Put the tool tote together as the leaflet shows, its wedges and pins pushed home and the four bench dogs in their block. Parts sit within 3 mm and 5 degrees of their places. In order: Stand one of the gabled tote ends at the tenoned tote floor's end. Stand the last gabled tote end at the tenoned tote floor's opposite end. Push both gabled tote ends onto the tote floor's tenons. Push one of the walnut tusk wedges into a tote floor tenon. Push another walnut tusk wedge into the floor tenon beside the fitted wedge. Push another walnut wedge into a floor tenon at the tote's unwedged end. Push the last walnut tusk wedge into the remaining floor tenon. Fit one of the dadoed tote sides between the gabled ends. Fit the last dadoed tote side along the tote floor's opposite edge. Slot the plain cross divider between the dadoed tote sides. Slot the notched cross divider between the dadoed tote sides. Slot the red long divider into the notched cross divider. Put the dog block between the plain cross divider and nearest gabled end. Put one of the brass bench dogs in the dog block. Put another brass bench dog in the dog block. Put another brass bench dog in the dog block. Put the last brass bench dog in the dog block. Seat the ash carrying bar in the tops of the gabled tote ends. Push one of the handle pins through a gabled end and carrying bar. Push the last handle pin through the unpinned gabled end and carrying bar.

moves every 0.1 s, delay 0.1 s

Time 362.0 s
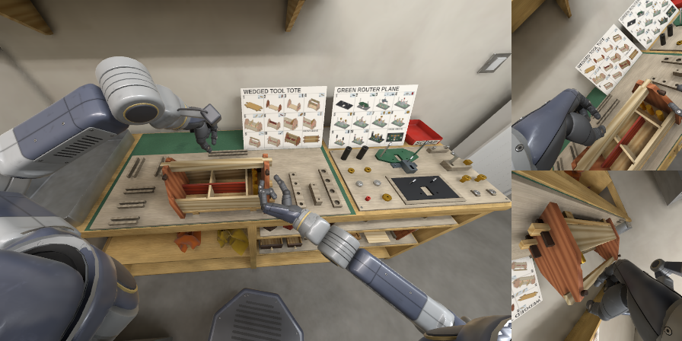C549 R512604326478477595409541489021t515522625i515572626m507543571r490541564l479539558e606616234 L469579341503600508472509404005t515468624i516438626m506457574r490459566l479461560e388555291 E509549

R513493476r500499501
R507496488
hold
Rr500500501
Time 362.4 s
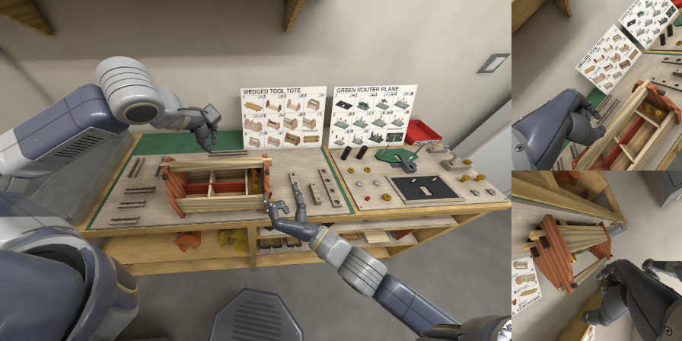C549 R517601316479477595409541490047t515504625i515589626m507543574r490540565l479539559e611610222 L469579341502600508472509404005t515468624i516438626m506457574r490459566l479461560e388555292 E509549

hold
hold
hold
hold
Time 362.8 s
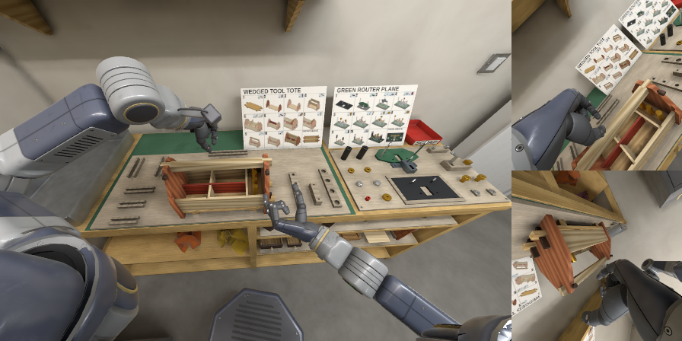C549 R517601316478477595409541489048t515504625i515589626m507543574r490540566l479539559e611610222 L469579341502600508472509404005t515468624i516438626m506457574r490459566l479461560e388555292 E509549

hold
hold
hold
hold
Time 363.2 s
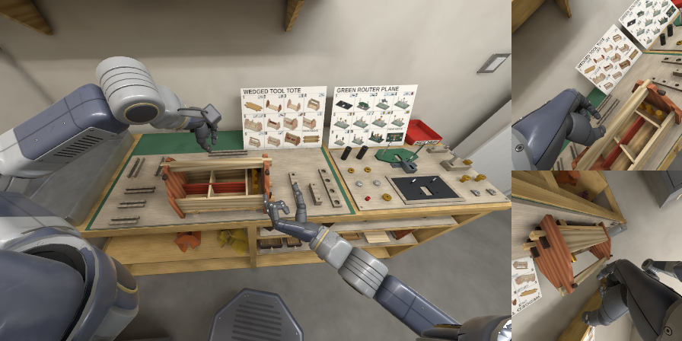C549 R517601316478477595409541489048t515504625i515589626m507543574r490540566l479539559e611610222 L469579341502600508472509404005t515468624i516438626m506457574r490459566l479461560e388555292 E509549

hold
hold
hold
hold
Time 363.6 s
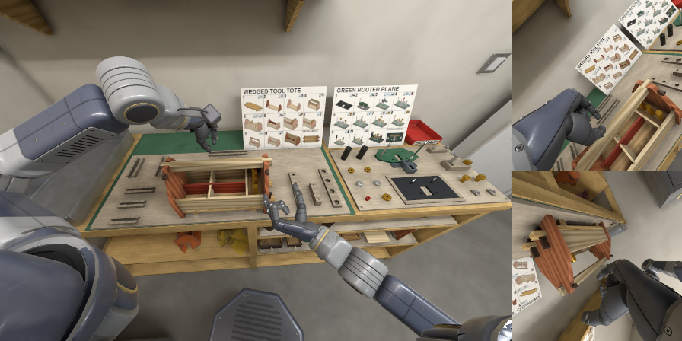C549 R517601316478477595409541489048t515504625i515589626m507543574r490540566l479539559e611610222 L469579341502600508472509404005t515468624i516438626m506457574r490459566l479461560e388555292 E509549

done
